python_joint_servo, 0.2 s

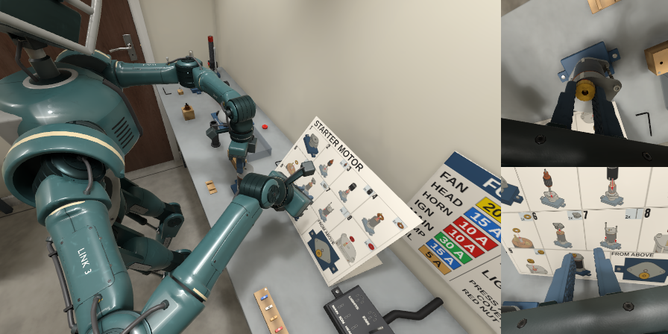R joints 48 76 -46 116 -118 50 29, 533 -331 198, 75 19 -64, 24 -97 -1, 24. L joints 90 -9 -87 70 -91 93 -134, 427 -134 155, 0 -1 -100, 55 84 0, 21. Torso joints 411. Base. Camera 252 -613 673, 28 64 -71, 93 -37 3
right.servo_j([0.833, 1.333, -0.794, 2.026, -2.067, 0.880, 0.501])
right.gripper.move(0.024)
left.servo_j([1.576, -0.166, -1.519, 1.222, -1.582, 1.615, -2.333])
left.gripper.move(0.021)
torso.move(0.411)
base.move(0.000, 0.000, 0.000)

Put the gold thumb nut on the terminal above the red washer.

right.servo_j([0.832, 1.334, -0.795, 2.028, -2.068, 0.879, 0.502])
left.servo_j([1.584, -0.165, -1.523, 1.233, -1.583, 1.611, -2.772])
left.gripper.move(0.016)
